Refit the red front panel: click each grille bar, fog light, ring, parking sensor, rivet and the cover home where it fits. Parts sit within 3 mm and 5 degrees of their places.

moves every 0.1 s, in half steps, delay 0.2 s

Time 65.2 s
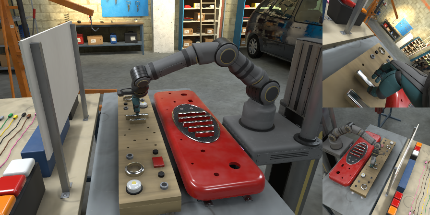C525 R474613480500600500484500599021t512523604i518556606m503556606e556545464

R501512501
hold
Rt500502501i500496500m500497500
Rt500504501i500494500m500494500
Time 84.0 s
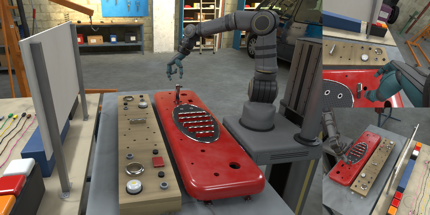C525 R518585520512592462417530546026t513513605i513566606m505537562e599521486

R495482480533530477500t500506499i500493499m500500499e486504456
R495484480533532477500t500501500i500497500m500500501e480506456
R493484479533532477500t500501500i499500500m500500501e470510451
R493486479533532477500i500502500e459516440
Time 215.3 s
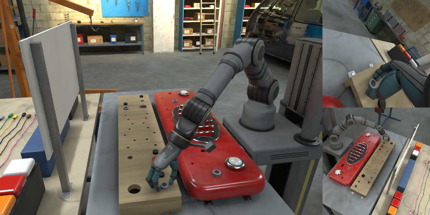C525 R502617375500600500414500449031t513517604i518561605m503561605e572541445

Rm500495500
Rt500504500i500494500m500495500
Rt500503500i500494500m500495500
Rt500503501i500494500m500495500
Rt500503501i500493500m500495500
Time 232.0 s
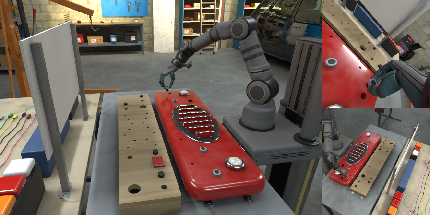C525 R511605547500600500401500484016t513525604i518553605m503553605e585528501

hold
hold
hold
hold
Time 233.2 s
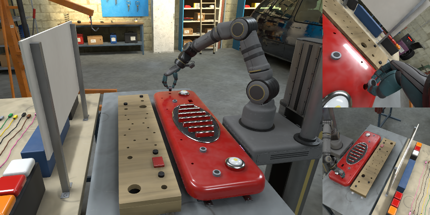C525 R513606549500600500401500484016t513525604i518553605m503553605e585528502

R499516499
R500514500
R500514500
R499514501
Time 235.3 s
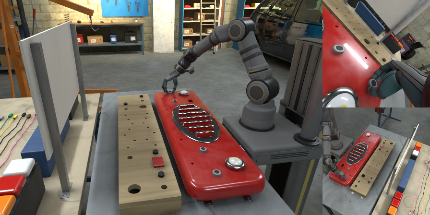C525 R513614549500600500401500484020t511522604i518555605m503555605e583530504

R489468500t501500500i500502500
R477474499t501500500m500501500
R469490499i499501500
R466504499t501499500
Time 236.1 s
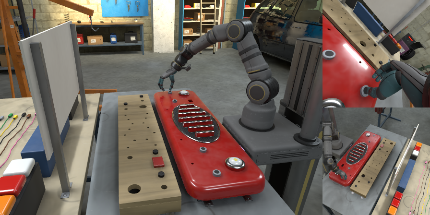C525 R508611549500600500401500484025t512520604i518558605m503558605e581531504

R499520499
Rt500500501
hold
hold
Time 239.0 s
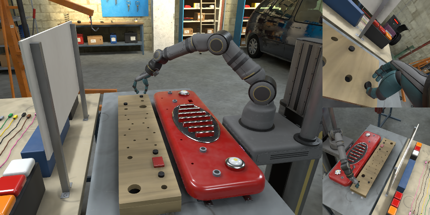C525 R474613545500600501402500520027t513519604i518559605m503559605e562542500

hold
hold
hold
Rt500502500i500498500m500498500
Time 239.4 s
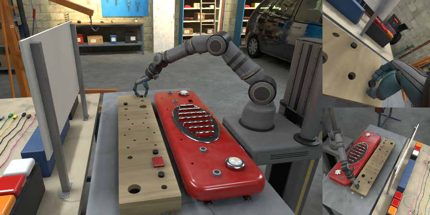C525 R474617545500600500402500521027t513519604i518559605m503559605e561543501

Rt500504500i500496500m500496500
Ri500495500
Rt500503500i500495500m500496500
Rt500503501i500495500m500496501
Ri500494500m500496501
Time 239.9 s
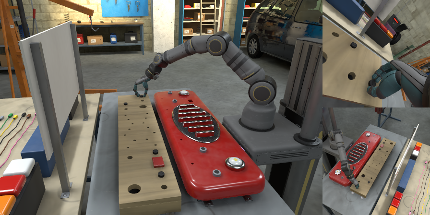C525 R474617545499600501402499521020t513523604i518556606m503555605e561543501

Rt500504500i500494500m500495500
Rt500501500i500497500m500494500
Rt500502499i500497499m500499499
Rt500508498i500494498m500498499
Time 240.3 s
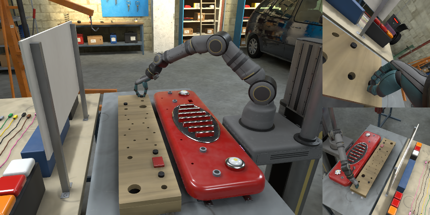C525 R474617545499600501402499521014t513525605i518552606m503551606e561543501

Rt501514496i500491497m500497498
Rt501516495i499490497m500496498
R499504499
Rm501495498
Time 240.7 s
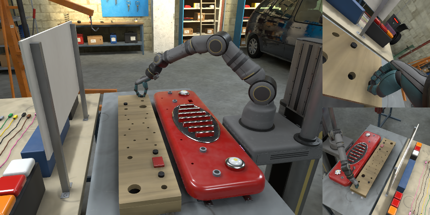C525 R474617545500600500402500521012t513526604i518550606m503550605e561543501

hold
hold
R500494500
R500482500
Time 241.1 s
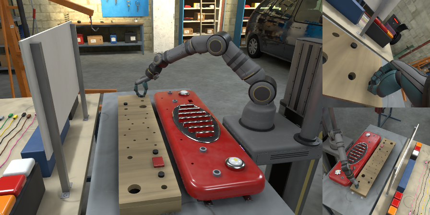C525 R474617545499600500402499521012t513526604i517550606m504550605e561543501

R500466500
R501454499t501510497i500493497m500496498
R509452495500498500500
R519454491500494500500
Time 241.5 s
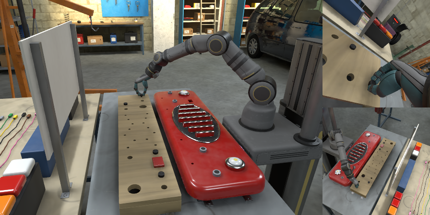C525 R474613545500600500402500521012t513526604i518550606m504550605e562542500

R540462481499484499500
R560474473499474499500
R570484469499464499500
R572492465500460500500
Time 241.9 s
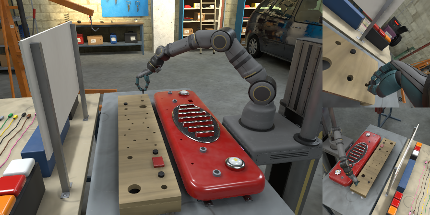C525 R479607543500600500401500515012t513526604i518550605m503550605e567537499

R573496464500458500500t502513497i499492498
R577498462500460500500t502514496i499491497m500495498
R577500462499468499500t502515495
R573502466499480499500
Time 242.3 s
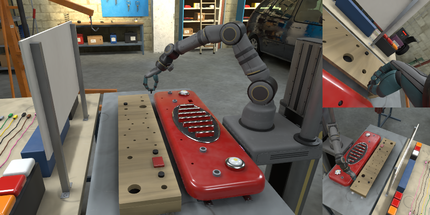C525 R489606538500600501400500496012t513526605i518551606m503550605e574532499

R554506473499490499500
R536508482t501514496i499490497
R519508491t501512496i499491497m501496498
Rt501510498i500492498m501496499
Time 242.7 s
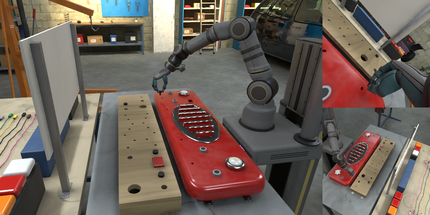C525 R500606533500600500401500484011t513527604i518551606m503550605e582527497

hold
Rt501510497
Ri499493497
hold
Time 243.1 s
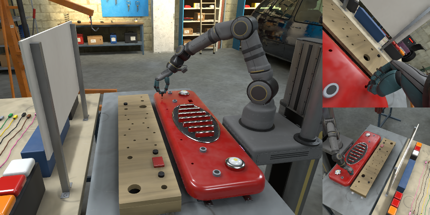C525 R502607532500600500401500484012t513526605i518550606m504550606e584527496

hold
hold
hold
R497504500
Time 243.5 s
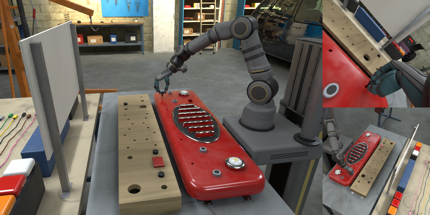C525 R502607532500600500401500484012t513526605i518550605m504550606e583527496

R496508501
R496514501
R499514501
R499516501
R500516500
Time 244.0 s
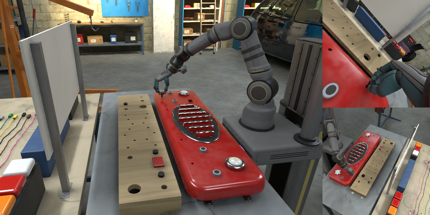C525 R501609532500600500401500484012t513526605i518550605m504550606e583527497

R500516500
R500516500
R500516500
R499514501
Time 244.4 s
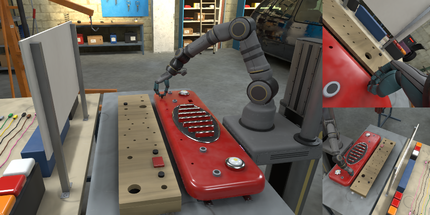C525 R502611532500600500401500484012t513526605i518550605m504550606e582528498

hold
hold
R499502499
hold
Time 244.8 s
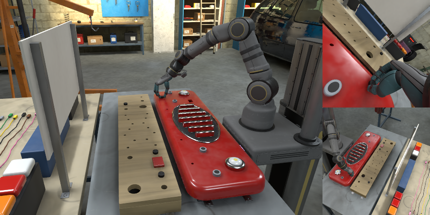C525 R502613532500600500401500484012t513525605i518550605m504550606e581528498

hold
hold
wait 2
R497500500
hold
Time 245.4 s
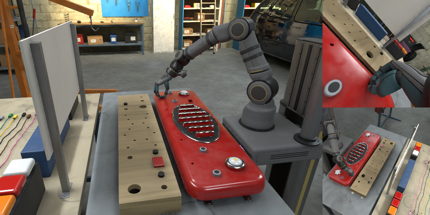C525 R502613532500600500401500484012t513525605i518550605m504550606e581528498

hold
R497502500t501508498i500496499m500498499
Rt500503500i500499500m500499500
Rt500499500i500501500m500501500
Rt500499500i500502500m500502500
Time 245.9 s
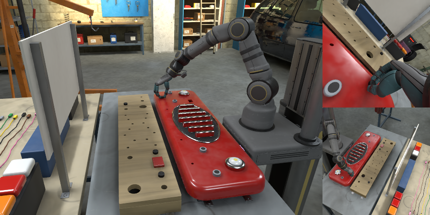C525 R501613532500600500401500484012t513525605i518550605m504550605e581528498

Rt500499500i500502500m500503500
Rt500498500i500503500m500503500
R500486500t500497499i500504500m500504500
R497474500t500497499
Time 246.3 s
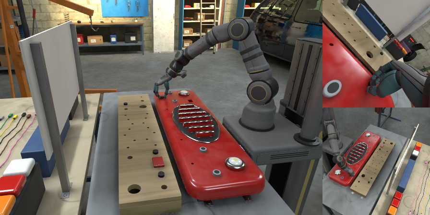C525 R501613532500600500401500484017t513522605i518552605m504552606e581528498

R489468500t500499500m500504500
R480474500t500501500i500501500m500502500
R475488499
R472502499
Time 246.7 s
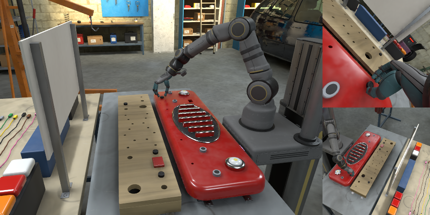C525 R501611532500600500401500484023t513520604i518556605m504556606e582528497

R479514501
R489522500e483510502
R494522500t499501500
R499522499
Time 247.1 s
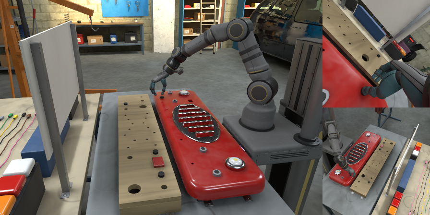C525 R497610532500600500401500484023t513521604i518556605m504557606e580529498

hold
hold
hold
R494502500t500499501i500503500m500503500
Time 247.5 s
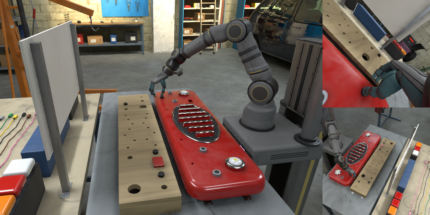C525 R497611532500600500401500484023t513521604i518556605m504557606e578529498

R486486497t500498501
R454480486499504501500
R417476474500512503500t500499500
R388482463501522501500
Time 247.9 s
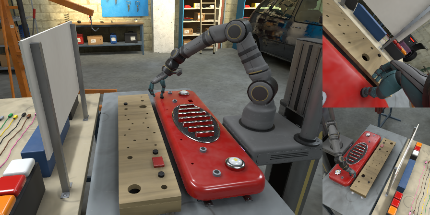C525 R496611532501600500401501484026t513520605i518558605m504559606e578530498

R369490459501530501500
R364496456500532500500
R364502456501532501500
R378508459501524501500
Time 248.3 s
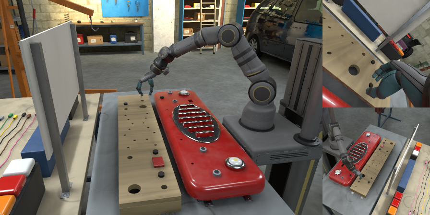C525 R476608526501600500400501498028t513519605i518559605m504560606e567535495

R395516465
R427524476500508503500
R456526486
R482520495
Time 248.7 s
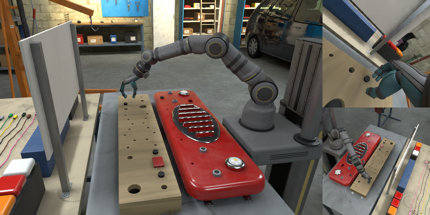C525 R458610520501600500400501508028t513519605i518559605m504560606e555546491

R493512498
hold
hold
hold
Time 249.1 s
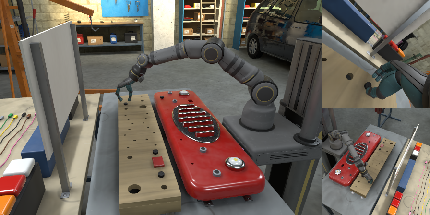C525 R456613519500600500400500509028t513519605i518559605m504560606e553548491

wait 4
R501498501
hold
hold
hold
R501512501
R503522500
R503530500
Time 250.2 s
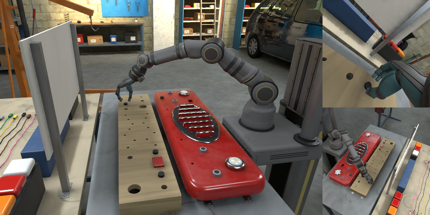C525 R456613519500600500400500509028t513519605i518559605m504560606e553548491

R503528500
R500518500
hold
R500504500
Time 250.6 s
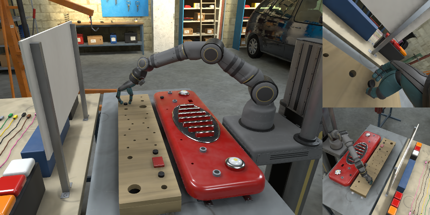C525 R456617519500600500400500509028t513519605i518559605m504560606e553549492

Rt500506500i500495500m500494500
hold
Rt500507500i500494500m500494500
Rt500507500i500494500m500494500
Rt500508499i500494500m500494500
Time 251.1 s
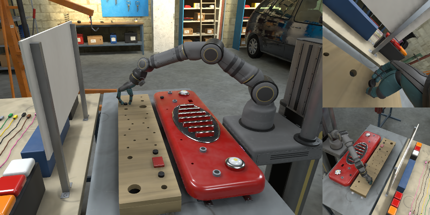C525 R457617519500600500400500509023t513520605i518556605m504555606e553549492

Rt500509499i499499500m500494500
Rm500499499
Rt501508498i499494498m500497498
Rt501513496i500490497m500496498
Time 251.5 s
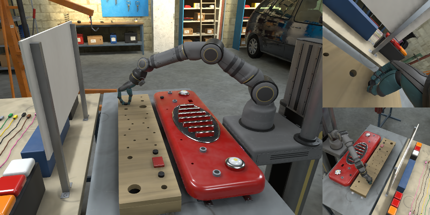C525 R456617519500600500400500509014t512524605i518551606m504550606e553549492

Rt501516494i500488496m500494497
hold
hold
hold
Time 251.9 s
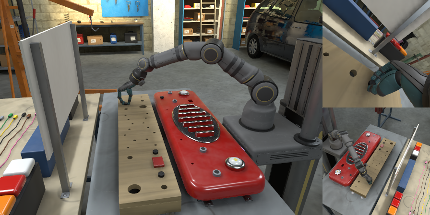C525 R457617519500600500400500509012t512526605i519550606m503550605e553549492

R499492501
R500482500
R499466501
R501456499
R511450495
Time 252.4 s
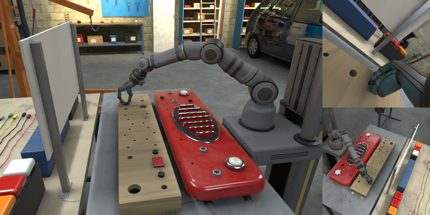C525 R456617519500600500400500509011t512526605i519550606m503550605e553549492

R527452488500498500500
R557460476500494500500
R584472464501490499500
R610484453501482499500
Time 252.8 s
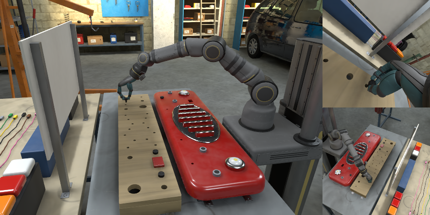C525 R458609519500600500400500509011t512526605i519550606m503550605e555546491

R623494446501476499500
R629498447499472499500
R630500445499470499500
R629500447499474499500
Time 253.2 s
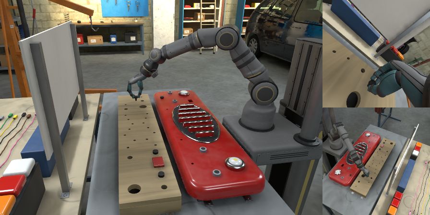C525 R473606512499600501400499501011t512526605i519550606m503550605e568533488

R626500446500478497500
R616502450500486497500
R599502459
R572506468
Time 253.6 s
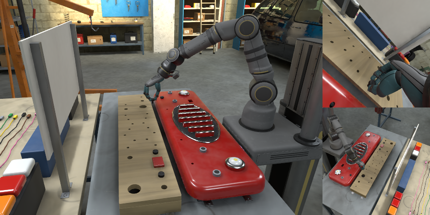C525 R493606504499600500401499487011t512526605i519550606m503549605e585524486

R547508480
R523508489t503515496i498489496m501495499
hold
hold
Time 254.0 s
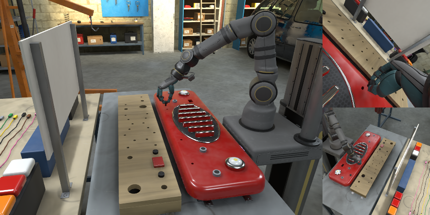C525 R507606498499600501401499484011t512526604i519550606m503549605e597521482

R500502500
hold
hold
R499500501
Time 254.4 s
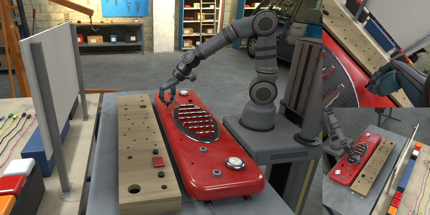C525 R508607497500600500401500484011t512526605i518550606m504549606e597521482

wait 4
R497504503
R496508504
R493512504
R494514503
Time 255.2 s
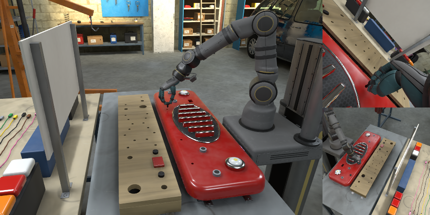C525 R508607497500600500401500484011t512526605i518550606m504549606e597521482

R496516501
R499516501
R500516500
R500516500
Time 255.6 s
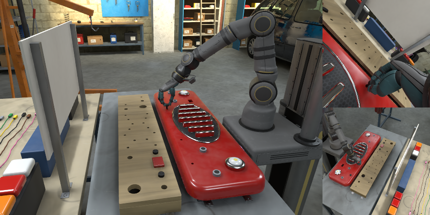C525 R507610498500600500401500484011t512526605i518550606m504549606e595521483

R500518500
R499516501
hold
hold
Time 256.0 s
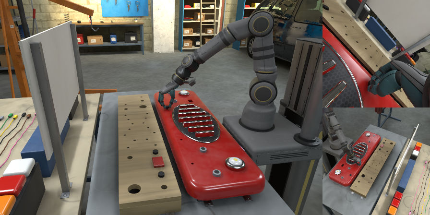C525 R507612498500600500401500484011t513526605i518550606m504549606e594522483

R499502501
hold
hold
hold
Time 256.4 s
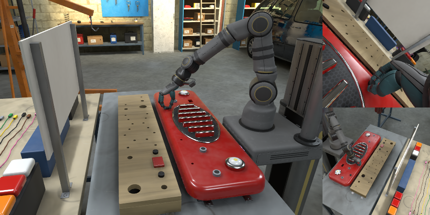C525 R507613498500600500401500484011t513526605i518550606m504549606e593522483

Rt501509498i500494498m500498499
R497502500t500501500i500499500m500499500
Rt500499500i500501500m500501500
Rt500499500i499502500m500502500
Rt500499500i500502500m500503500
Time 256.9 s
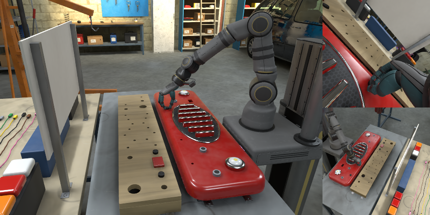C525 R507613498500600500401500484013t513524605i518551606m504549606e593522483

R500500500t500498500i500503500m500503500
R500486500t500496499i500505500m500507500
R499474501
R490468501t500500499i500502500m500504500
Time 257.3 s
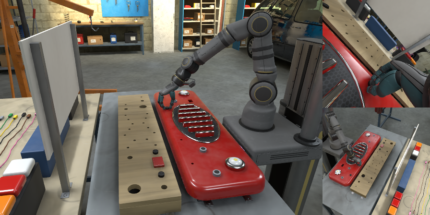C525 R507613498500600500401500484018t513522605i518554606m504552606e593522483

R480474500
R473490498t500502500
R472504496
R479516498
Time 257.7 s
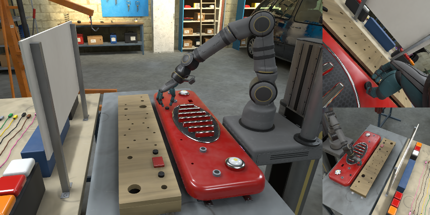C525 R506609498500600500401500484024t513521604i518557606m504557606e594522483

R489522500
R496522501
R499520501
hold
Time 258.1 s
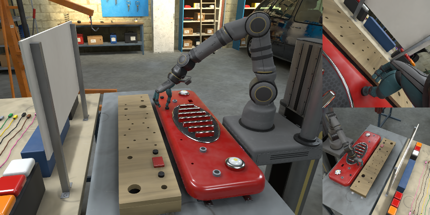C525 R503611497500600500401500484023t513522605i518557606m504557606e591522484

R497518500t499500500
hold
Rt498500501
hold
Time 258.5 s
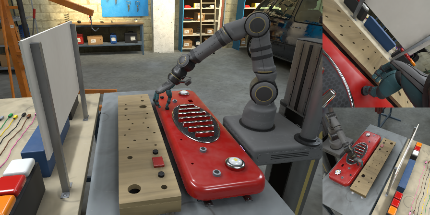C525 R503611498500600501401500484022t514522604i518557606m504557606e590522484

hold
R497500494t498497501i500502500m500502500
R496484484t497496501
R494478448500498503500
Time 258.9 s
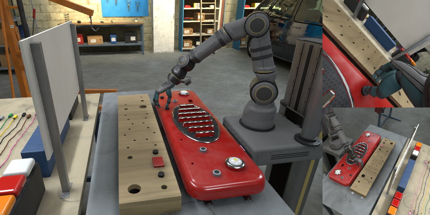C525 R503611498501600500401501484022t514522604i518557606m504557606e590523484

R492476408500498503500t499497500
R490482374499494501500t501500500
R488492357500490500500
R487496353500486500500
